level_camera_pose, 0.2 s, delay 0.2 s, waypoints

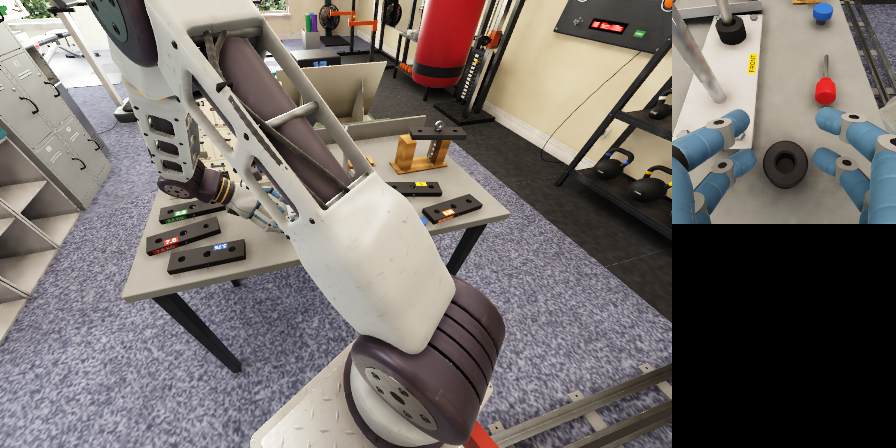R -140 476 496, 74 64 20, 26 0 -97, 51, tips 18 -34 146, 18 33 146, -18 32 146, -18 -32 146. Base. Head -41 46. Camera 1329, 0 72 69, 100 0 0
R465619374574564520526500403051t500500500i500500500m500500500r500500500 B500500500 E500500

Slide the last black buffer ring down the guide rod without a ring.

R465623374574564520526500403057t500498500i500504500m500505501r500495501
